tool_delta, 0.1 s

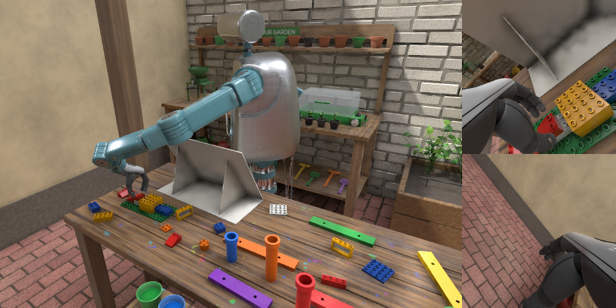R 90 436 1892, 0 100 0, -94 0 34, 96, tips 15 -12 123, 21 106 124, 4 106 125. L -377 591 1019, 1 100 0, -49 1 -87, 39, tips 15 -20 124, 24 -73 125, 6 -74 126. Base. Camera 654, -1 40 92, 100 2 0

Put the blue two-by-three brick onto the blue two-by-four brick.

R500500500t500500500 L498501485500500483503t500502500i500497500m500498499 B500500500
